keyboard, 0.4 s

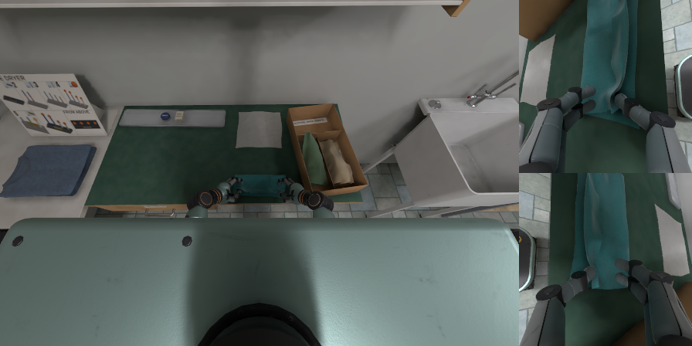R 101 770 269, -49 72 50, 0 -57 82, 27, tips 0 -23 146, 12 21 147, -12 21 147. L -95 771 272, 49 72 49, 0 56 -83, 26, tips 0 22 145, 12 -21 146, -12 -21 147. Base. Head 0 66. Camera 800, 0 91 41, 100 0 0

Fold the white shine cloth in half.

R> s4 k7 L> f1 s4 k7
